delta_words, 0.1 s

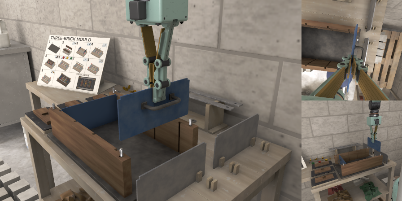R 12 207 606, 0 100 -1, 65 -1 -76, 3. Base. Camera 448, -1 35 94, 100 2 0

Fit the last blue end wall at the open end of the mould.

R left 14 down 16 away 23 tipaway 0 close 3 B500500500
